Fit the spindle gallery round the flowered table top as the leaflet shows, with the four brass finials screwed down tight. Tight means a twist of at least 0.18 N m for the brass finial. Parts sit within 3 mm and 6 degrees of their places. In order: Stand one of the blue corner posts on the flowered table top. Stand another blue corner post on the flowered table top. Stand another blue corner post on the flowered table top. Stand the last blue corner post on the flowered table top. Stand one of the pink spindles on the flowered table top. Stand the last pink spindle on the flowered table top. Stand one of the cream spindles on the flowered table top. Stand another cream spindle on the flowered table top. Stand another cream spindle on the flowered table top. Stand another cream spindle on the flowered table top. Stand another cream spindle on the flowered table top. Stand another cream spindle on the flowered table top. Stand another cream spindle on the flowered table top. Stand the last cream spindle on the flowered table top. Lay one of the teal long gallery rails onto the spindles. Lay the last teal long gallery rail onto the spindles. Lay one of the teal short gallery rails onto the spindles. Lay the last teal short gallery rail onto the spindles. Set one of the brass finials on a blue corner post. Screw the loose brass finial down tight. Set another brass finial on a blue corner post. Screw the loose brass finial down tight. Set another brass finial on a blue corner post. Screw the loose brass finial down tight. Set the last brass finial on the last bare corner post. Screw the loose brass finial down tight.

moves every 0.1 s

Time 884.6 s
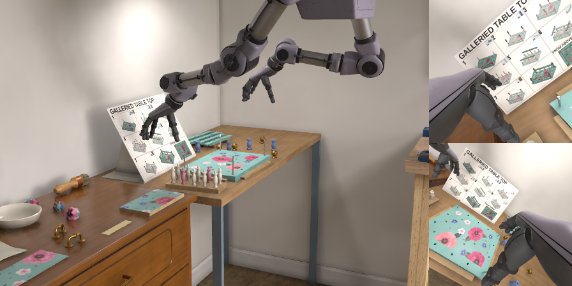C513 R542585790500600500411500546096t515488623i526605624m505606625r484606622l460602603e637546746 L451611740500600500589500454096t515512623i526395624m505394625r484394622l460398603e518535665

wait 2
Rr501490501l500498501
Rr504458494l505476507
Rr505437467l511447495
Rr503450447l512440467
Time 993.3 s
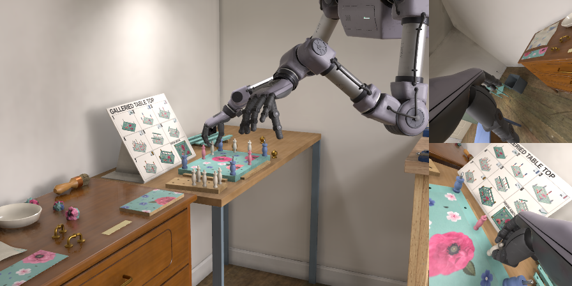C513 R496635812492600503400492495013t516533625i522562625m505560625r488543556l472540551e589549787 L528573583496593465577526558096t515512623i526395624m505394625r484394622l460398603e624570608

Rr500498506l501498505
Ri500503500r500497507l501498506
R500498500r500499506
R500490498t499500500r500500504l500500503
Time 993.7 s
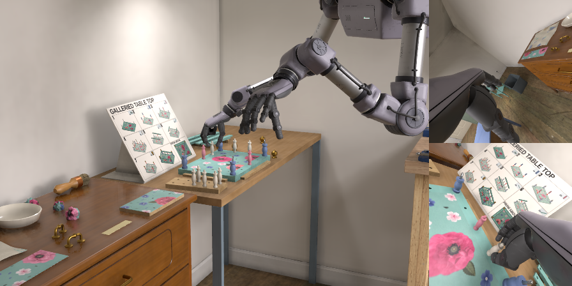C513 R496634812492600503400492495025t516527625i522567625m505566625r489540564l473538557e590549787 L528573583496593465577526558096t515512623i526395624m505394625r484394622l460398603e624570608

R499480494l500500502
R497475480500500499500r500500502
R495475465499500498500
R493483452
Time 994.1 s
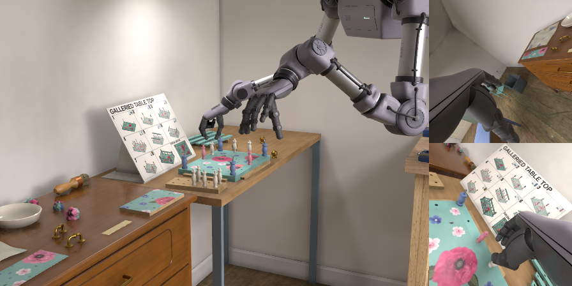C513 R495625804493600502400493495025t515527625i522567625m505566625r489540566l473538559e595547790 L528573583496593465577526558096t515512623i526395624m505394625r484394622l460398603e624570608

R493492448499500499500
R492498445499500499500
R491500443
R491501444500500498500
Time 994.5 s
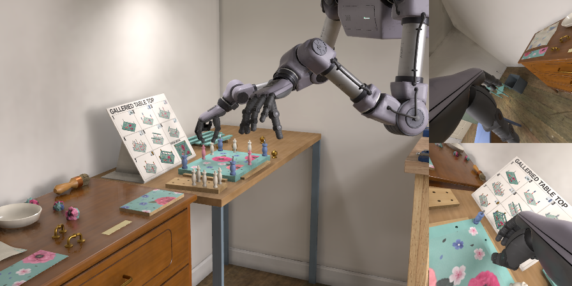C513 R492623783495600502400495495025t515527625i522567625m505566625r489540566l473538559e597555780 L528573583496593465577526558096t515512623i526395624m505394625r484394622l460398603e624570608

R492502444
R492502445499500499500
R493502444499499499500
R492501445499499498500
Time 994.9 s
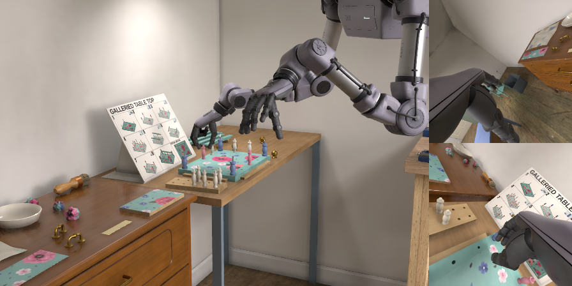C513 R488624757497600501400497495025t515527625i522567625m505566625r489540566l473538559e595565762 L528573583496593465577526558096t515512623i526395624m505394625r484394622l460398603e624570609

R492501445
R492502445
R492503445500500499500
R493504450
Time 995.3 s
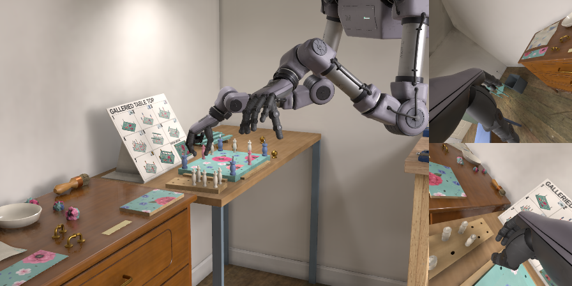C513 R485625735498600501400498495025t515527625i522567625m505566625r489540566l473538559e591569742 L528573583496593464577526558096t515512623i526395624m505394625r484394622l460398603e624570609

R493505456500500499500
R496507469
R497508482499500499500
R499505493
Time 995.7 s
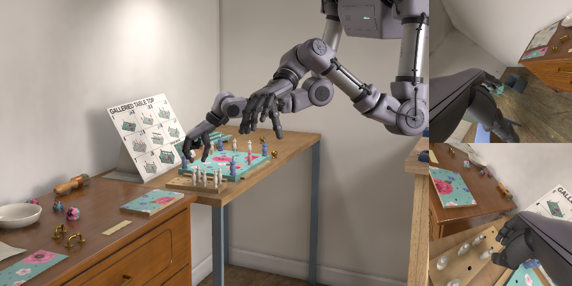C513 R483628723500600500400500495025t515527625i522567625m505566625r489540566l473538559e587570730 L528573583496593465577526558096t515512623i526395624m505394625r484394622l460398603e624570608

R500502498
R500500499
hold
R500501500
R501505500
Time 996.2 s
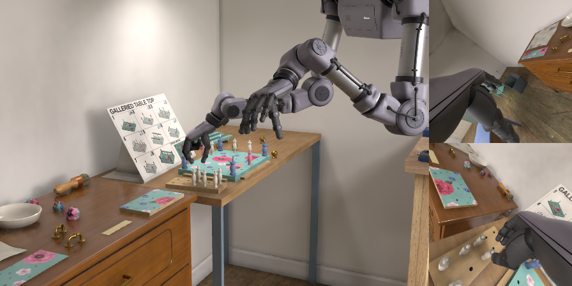C513 R483628723500600500400500495025t515527625i522567625m505566625r489540566l473538559e587570729 L528573583496593465577526558096t515512623i526395624m505394625r484394622l460398603e624570608

R502510500
R502515499
R500517500
R500514500
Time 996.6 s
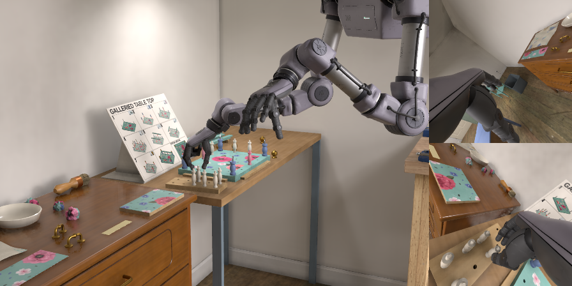C513 R483634723500600500400500495025t515527625i522567625m505566625r489540566l473538559e587569729 L528573583496593465577526558096t515512623i526395624m505394625r484394622l460398603e624570608

R500509501
R500505500
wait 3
Rt500502500i500499500m500499500
Rt500506500i500496500m500495500
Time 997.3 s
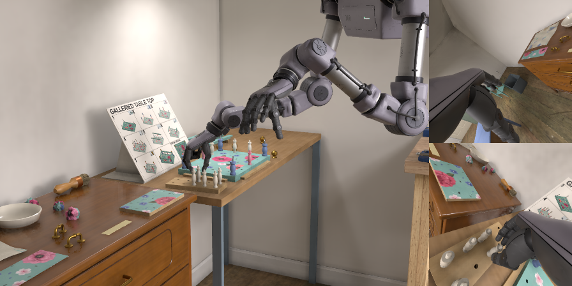C513 R483636723500600500400500495025t515527625i522567625m505566625r489540566l473538559e586569729 L528573583496593465577526558096t515512623i526395624m505394625r484394622l460398603e624570608

Ri500496500
Rt500505500i500495500m500495500
Rt500505500i500495500m500495500
Rt500505500i500495500m500495500
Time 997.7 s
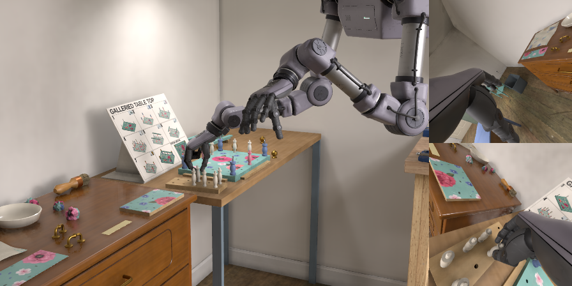C513 R483636723500600500400500495012t515534625i522561625m505560625r489540566l473538559e586569729 L528573583496593465577526558096t515512623i526395624m505394625r484394622l460398603e624570608

Rt500503500i500495500m500495500
Ri500499500m500499500
Rt501508497i500498499m500498498r500500499
Rt502513495i500497498m500496497r500500497l500500497
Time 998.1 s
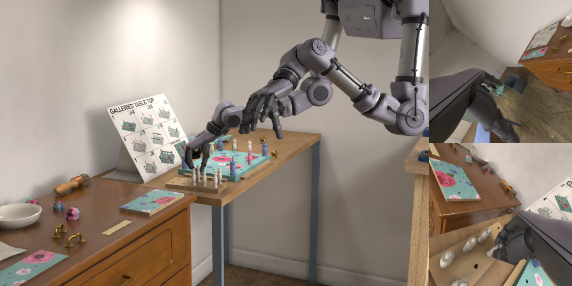C513 R483636723500600500400500495009t515535625i522559626m505559626r489540566l473538559e586569729 L528573583496593465577526558096t515512623i526395624m505394625r484394622l460398603e624570608

Rt501513495i500495498m500494497
Rt501511496i500494498r500500497
Rr500500497l500500498
Rl500500498
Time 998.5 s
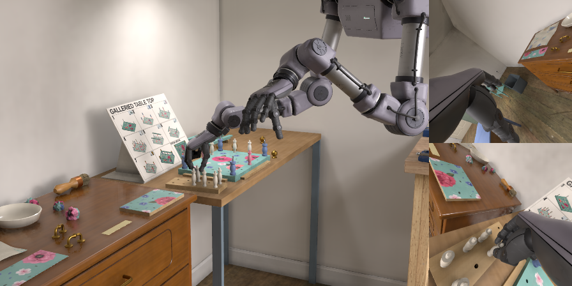C513 R483636723500600500400500495008t515537624i522559625m505559625r489540562l473538556e586569729 L528573583496593465577526558096t515512623i526395624m505394625r484394622l460398603e624570608

Rr500500497l500500498
hold
R500499500r500501497l500501498
R500491500500502500500
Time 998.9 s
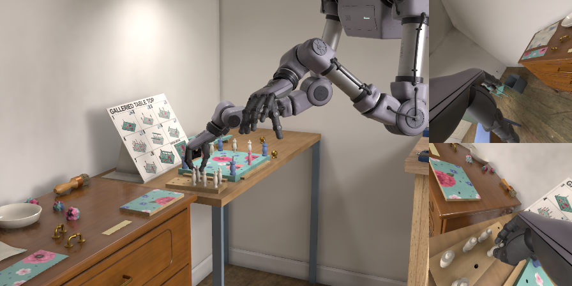C513 R483636723500600500400500495008t515537624i522559625m505559625r489541559l473538554e586569729 L528573583496593465577526558096t515512623i526395624m505394625r484394622l460398603e624570608

R503484503500503500500
R512481514500506500500r500501498l500501498
R523482527500509499500
R531484536500509499500
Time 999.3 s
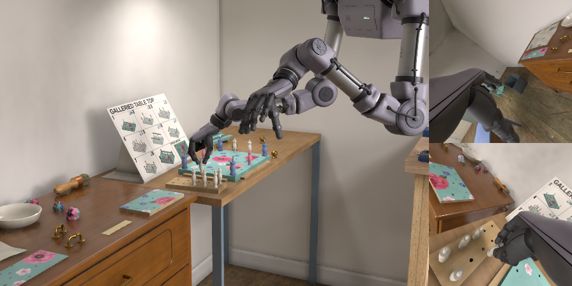C513 R488629728500600500400500503008t515537624i522559625m505559625r488542556l472539551e593570732 L528573583496593465577526558096t515512623i526395624m505394625r484394622l460398603e624570608

R533485540500508500500
R534486541500508500500
R534487540500509500500
R534487540500510500500
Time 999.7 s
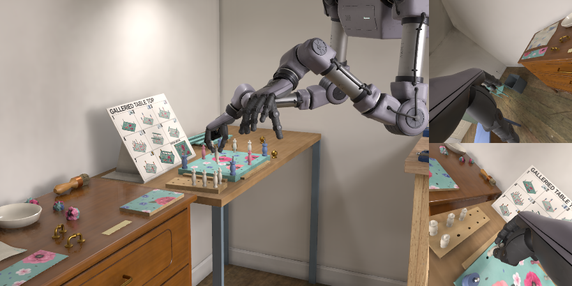C513 R502623745500600500401500515008t515537624i522559625m505559625r488542556l472540551e607570747 L528573583496594465577526558096t515512623i526395624m505394625r484394622l460398603e624570608

R534487540500510499500
R535487542501510499500
R534486541501509500500
R535487541500510500500
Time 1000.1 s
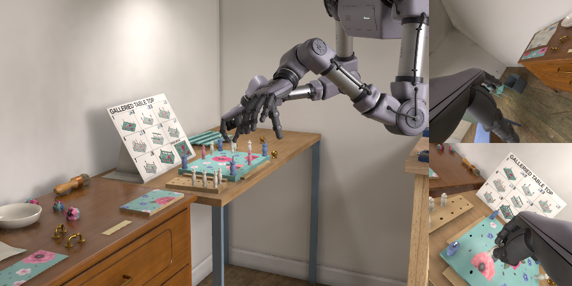C513 R516617761500600500404500529008t515537624i522559625m505559625r488542556l472540551e620562767 L528573583496594465577526558096t515512623i526395624m505394625r484394622l460398603e624570608

R534487541500510500500
R534488542500510500500
R534491541500510500500
R533503539500512499500t500510497r500501500l500501500
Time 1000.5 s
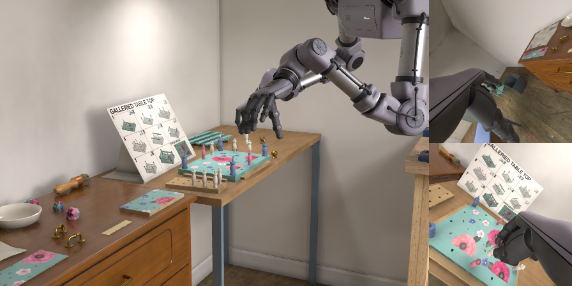C513 R530612778500600500409500542008t515537624i522559625m505559625r488542556l472540551e628541791 L528573583496594465577526558096t515512623i526395624m505394625r484394622l460398603e624570608

R529516534500514500500
R522529525500514500500
R513534515500511500500
R506531506500507500500
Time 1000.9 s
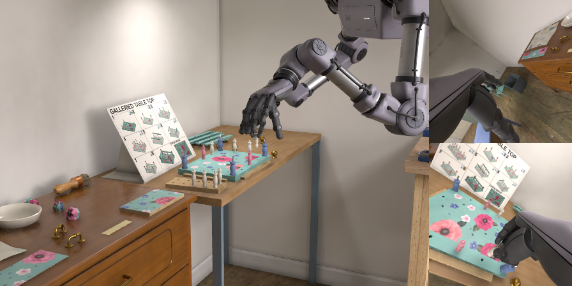C513 R540622789500600500418500557008t514536624i522559625m505559625r488543556l472540551e632539792 L528573583496593465577526558096t515512623i526395624m505394625r484394622l460398603e624570608

R502522501500504500500
R500510501
R500503500500501500500
R500500500
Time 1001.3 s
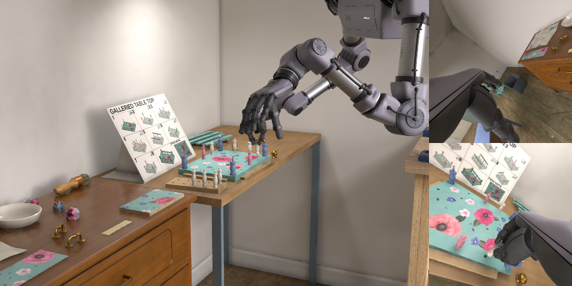C513 R540628789500600500420500560008t514536624i522559625m505559625r488543556l472540551e633544786 L528573583496593465577526558096t515512623i526395624m505394625r484394622l460398603e624570608

hold
hold
R500502500501500501500
R501504499502500502500
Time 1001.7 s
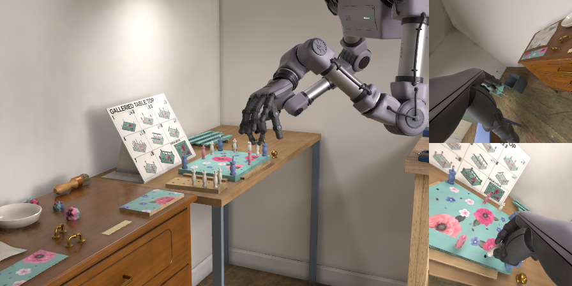C513 R540628789499600500420499561008t514536624i522559625m505559625r488543556l472540551e633545786 L528573583496593465577526558096t515512623i526395624m505394625r484394622l460398603e624570608

R502506499502500503500
R502506499502500503500
R502506499502500503500
R502506498502500503500
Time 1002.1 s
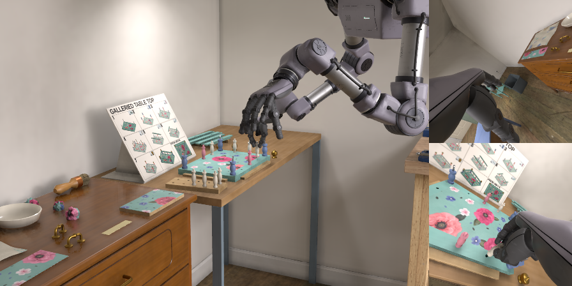C513 R541631789495600504421494560008t514536624i522559625m505559625r488543556l472540551e635547782 L528573583496593465577526558096t515512623i526395624m505394625r484394622l460398603e624570608

R502506499502500502500
R501506499
R499506500
R500506500
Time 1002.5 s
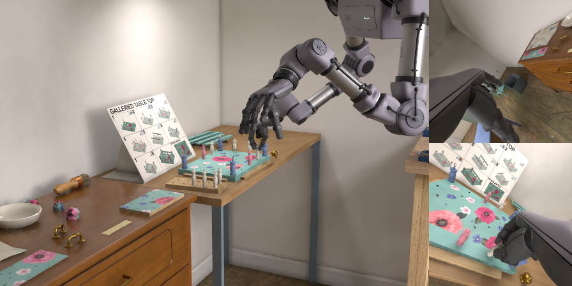C513 R541633788494600505421492560008t514536624i522559625m505559625r488543556l472540551e636549779 L528573583496593465577526558096t515512623i526395624m505394625r484394622l460398603e624570608

R500506500
R500505500
hold
hold
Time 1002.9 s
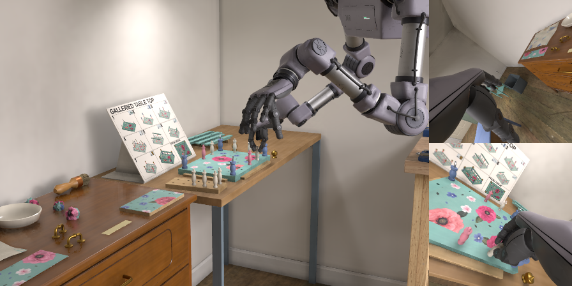C513 R541635788494600505421492560008t514536624i521559625m505559625r488543556l472540551e635550778 L528573583496593465577526558096t515512623i526395624m505394625r484394622l460398603e624570608

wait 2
Rt501505499i500497499m500497499
Rt500499500i500499500m500499500
Ri500501500m500501500
Ri500501500
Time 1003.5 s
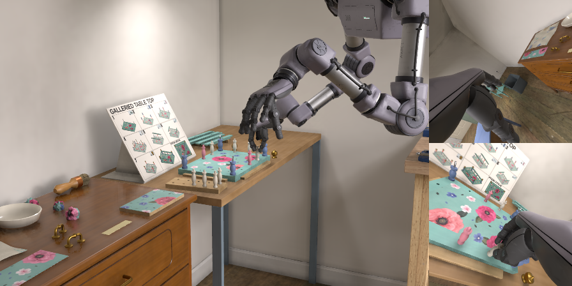C513 R541635788494600505421492560010t514535624i522559625m505559625r488543556l472540551e635550778 L528573583496593465577526558096t515512623i526395624m505394625r484394622l460398603e624570608

Rt500500499i500502500m500502500
R500500500t500499500
Rt500495500i501505500m500505500
Rt500493500i501506500m500506500r500498504l500499504
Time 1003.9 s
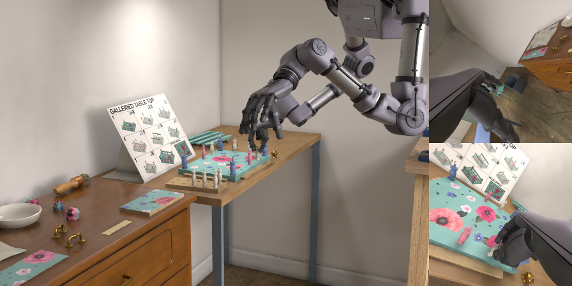C513 R541635788494600505421492560013t514534624i522561625m505561625r488543556l472540551e635550778 L528573583496593465577526558096t515512623i526395624m505394625r484394622l460398603e624570608

Ri500504500r500497506
Rm500502500r500497507l500499504
R500498500500499500500r500499506l500499504
R500489500500496500500l500499504
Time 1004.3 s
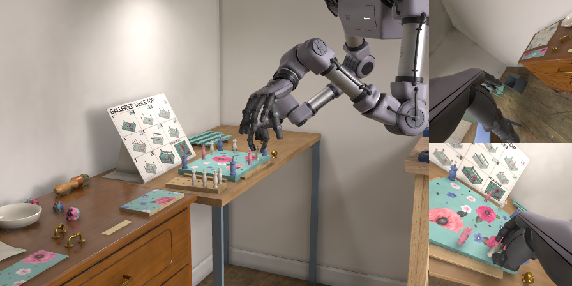C513 R541634788494600505420492560024t514527624i522566625m505566625r489540564l473539556e635550778 L528573583496593465577526558096t515512623i526395624m505394625r484394622l460398603e624570608

R499479499500493500500l500499503
R493472493500488499500l500499502
R486473483500484499500r500500501
R475482469500482499500
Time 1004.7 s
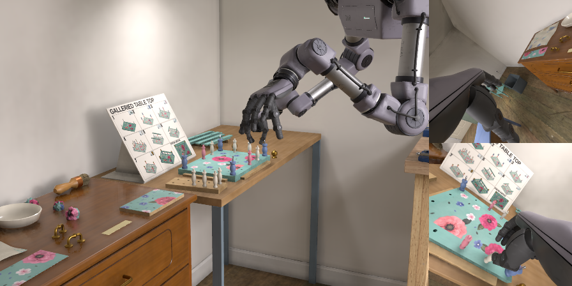C513 R539626786494600504413493550024t514527624i522566625m505566625r489540565l473538559e635543786 L528573583496593465577526558096t515512623i526395624m505394625r484394622l460398603e624570608

R468494460500482498500
R463500454499482498500
R463501455499482499500
R465501457500482499500
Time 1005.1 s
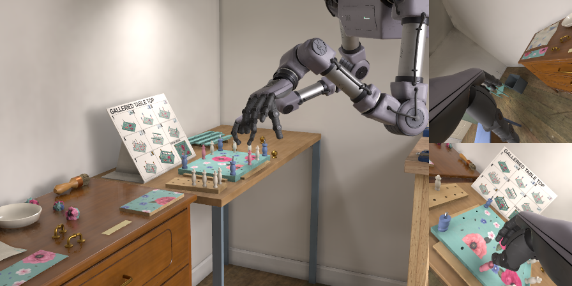C513 R526623770495600502404495527024t514527624i522566625m505566625r489540566l473538559e628555774 L528573583496593464577526558096t515512623i526395624m505394625r484394622l460398603e624570608

R465501455500482499500
R464501455500482499500
R464501455500482499500
R464501456500482498500
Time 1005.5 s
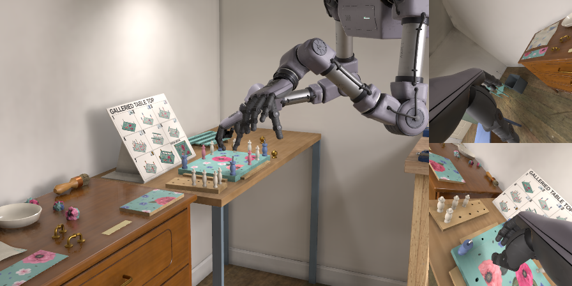C513 R512624752496600502400496502024t514527624i522566625m505566625r489540566l473538559e616566758 L528573583496593464577526558096t515512623i526395624m505394625r484394622l460398603e624570609

R464500455500481499500
R464500455500481499500
R464501455500482499500
R464501456500483498500
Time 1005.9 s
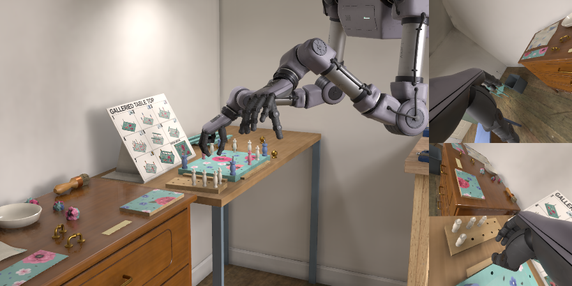C513 R497624734498600501403498476024t514527624i522566625m505566625r489540566l473538559e600570744 L528573583496593464577526558096t515512623i526395624m505394625r484394622l460398603e624570609

R464501457500482499500
R468502461500484499500
R474505467499486499500
R483507478499490499500
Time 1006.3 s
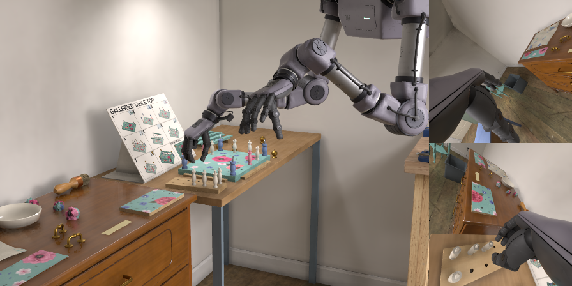C513 R482626716500600500412500452024t514527624i522566625m505566625r489540566l473538559e582568732 L528573583496593464577526558096t515512623i526395624m505394625r484394622l460398603e624570609

R492508491500493500500
R498505498
hold
hold
R500500500
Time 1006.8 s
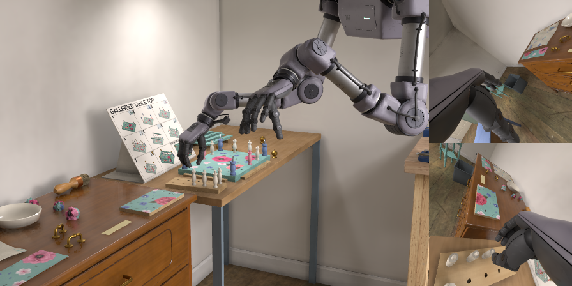C513 R480628713500600500416500446024t514527624i522566625m505566625r489540566l473538559e579567731 L528573583496593465577526558096t515512623i526395624m505394625r484394622l460398603e624570608

R500501500
R500506500
R499510500500499500500
R500515500
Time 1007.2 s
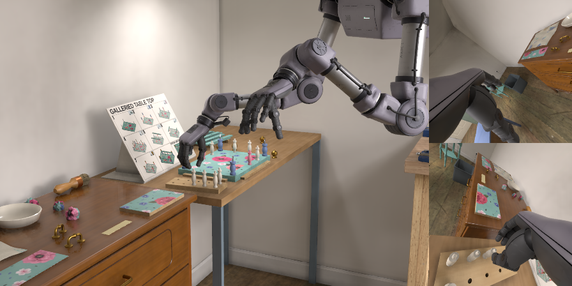C513 R480629713500600500416500446024t514527624i522566625m505566625r489540566l473538559e578567730 L528573583496593465577526558096t515512623i526395624m505394625r484394622l460398603e624570608

R499516500
R500514500
R500510500
hold
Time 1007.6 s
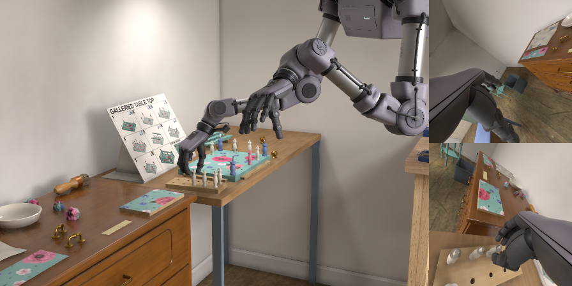C513 R479635713500600500416500446024t514527624i522566625m505566625r489540566l473538559e576567730 L528573583496593465577526558096t515512623i526395624m505394625r484394622l460398603e624570608

hold
hold
Rt501502501i500497500m500496500
Rt501504501i500495500m500495500
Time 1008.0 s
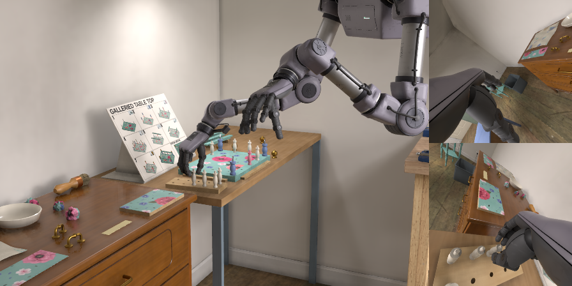C513 R480636713500600500416500446023t515527624i522566625m505566625r489540566l473538559e576567730 L528573583496593465577526558096t515512623i526395624m505394625r484394622l460398603e624570608

Rm500495500
Rt500506500i500495500m500495500
R500501500t500506500i500495500m500495500
Rt500506500i500495500m500495500
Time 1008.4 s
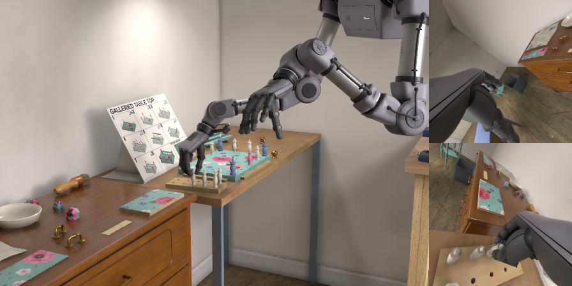C513 R480636713500600500416500446010t515534625i521559626m505558626r489540566l473538559e576567730 L528573583496593465577526558096t515512623i526395624m505394625r484394622l460398603e624570608

Rt500501500m500494500
Rt500505498i500498499m500498499r500500499
Rt501511496i500497498m500497497r500500498l500500498
Rt501514495i500497498r500500497
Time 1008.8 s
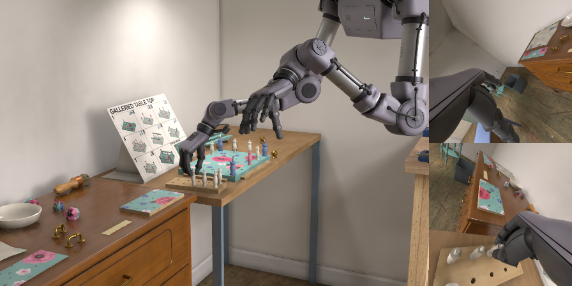C513 R480636713500600500416500446009t515534625i521558625m505557626r489540565l473538559e576567730 L528573583496593465577526558096t515512623i526395624m505394625r484394622l460398603e624570608

Rt501509497m500497498r500500497l500500497
Rm500496498r500500497
Ri500495499m500495498r500500497l500500498
Rr500500497l500500498
